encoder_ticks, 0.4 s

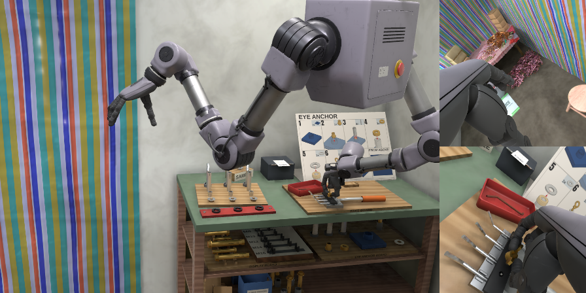R joints -39 4 108 -29 -42 56, 232 -344 38, 0 1 -100, 81 -59 0, 1, tips 8 34 107, 22 56 108, 5 45 63, -12 43 55, -28 40 51. L joints 26 2 115 -26 -109 32, 507 353 382, 5 0 -100, -68 -73 -4, 96, tips 15 12 123, 26 -105 124, 5 -106 125, -16 -106 122, -40 -102 103. Torso joints 766. Base. Camera -596 1170 704, 65 -70 -28, -73 -69 3
1606,2095,3272,1723,1568,2690,1,8,34,107,22,56,108,5,45,63,-12,43,55,-28,40,51,2345,2069,3355,1753,808,2411,96,15,12,123,26,-105,124,5,-106,125,-16,-106,122,-40,-102,103,766,0,0,2048

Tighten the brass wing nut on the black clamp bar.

1657,2019,3232,1582,1416,2934,0,10,38,105,22,52,106,5,45,63,-12,43,55,-27,40,51,2346,2070,3355,1753,807,2410,96,15,12,123,26,-105,124,5,-106,125,-16,-106,122,-40,-102,103,766,0,0,2048
